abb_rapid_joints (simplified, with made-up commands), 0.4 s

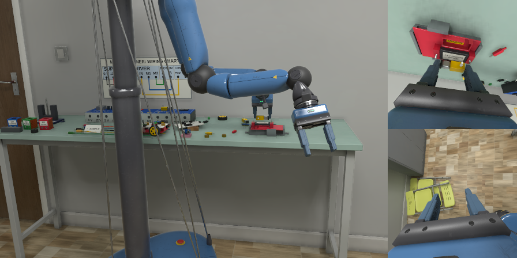R joints 35 8 90 -26 -75 -112, 429 -574 954, 7 -57 -82, -97 14 -18, 60. L joints -21 10 78 -30 -89 91, 509 173 893, 18 47 -86, -94 35 0, 59. Torso joints 819. Base. Camera -40 -1493 1270, 12 96 -24, 99 -14 -3
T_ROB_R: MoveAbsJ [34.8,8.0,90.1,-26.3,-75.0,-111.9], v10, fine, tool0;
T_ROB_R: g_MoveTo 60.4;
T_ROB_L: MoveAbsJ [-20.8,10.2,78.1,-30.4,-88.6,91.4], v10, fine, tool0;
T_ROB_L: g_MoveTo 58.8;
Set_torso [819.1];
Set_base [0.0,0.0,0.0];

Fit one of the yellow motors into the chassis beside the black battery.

T_ROB_R: MoveAbsJ [34.8,8.0,90.1,-26.2,-74.9,-111.9], v10, fine, tool0;
T_ROB_L: MoveAbsJ [-22.7,10.7,76.8,-30.8,-89.4,93.2], v30, fine, tool0;
T_ROB_L: g_MoveTo 48.8;
Set_base [-0.1,0.1,0.0];
